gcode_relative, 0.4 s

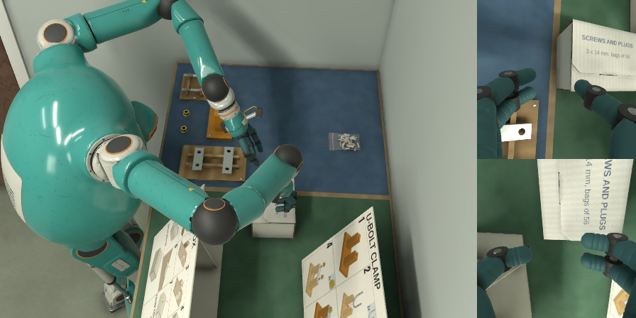R 348 -362 137, -10 20 -97, 85 -49 -19, 48, tips 0 -33 130, 12 32 131, -12 32 131. L 414 -191 125, 26 -48 -84, -50 -81 31, 42, tips 0 29 146, 12 -30 147, -12 -31 147. Base. Camera -184 -1197 1557, 30 55 -78, 88 -48 0

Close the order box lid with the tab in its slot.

T1 G91 G1 X-26.9 Y-23.4 Z40.7 A0.0 B0.0 C0.0 S47.7
T2 G91 G1 X20.9 Y42.5 Z36.5 A0.0 B0.0 C0.0 S45.1
